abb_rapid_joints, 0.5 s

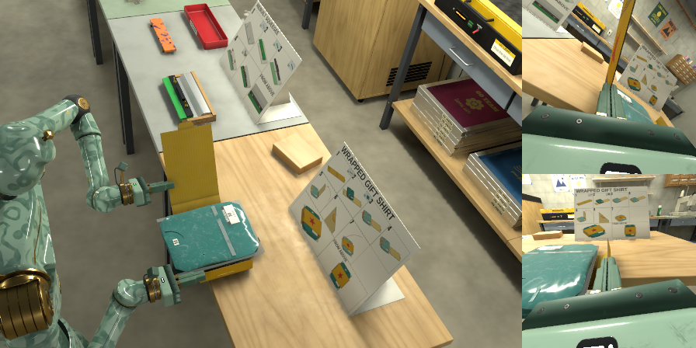R joints 15 19 -45 114 -50 -60 -100, 529 -111 49, 100 -1 1, -1 -98 20, 0. L joints 87 49 -124 127 -4 -109 -2, 533 212 90, 100 -1 -1, -1 -90 43, 0. Torso joints 239. Base. Camera 228 -954 1409, 32 61 -72, 92 -37 10
T_ROB_R: MoveAbsJ [14.6,19.0,-45.4,114.2,-50.2,-59.8,-99.7], vmax, fine, tool0;
T_ROB_R: g_MoveTo 0.5;
T_ROB_L: MoveAbsJ [86.9,49.1,-124.2,126.8,-3.5,-109.5,-1.8], vmax, fine, tool0;
T_ROB_L: g_MoveTo 0.4;
Set_torso [239.3];
Set_base [0.0,0.0,0.0];

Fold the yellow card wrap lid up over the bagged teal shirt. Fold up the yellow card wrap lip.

T_ROB_R: MoveAbsJ [21.2,21.5,-54.4,111.2,-46.7,-68.8,-130.8], vmax, fine, tool0;
T_ROB_R: g_MoveTo 0.0;
T_ROB_L: MoveAbsJ [90.3,40.4,-125.8,127.2,7.5,-119.1,-22.6], vmax, fine, tool0;
T_ROB_L: g_MoveTo 0.0;
Set_base [-0.3,0.0,0.0];
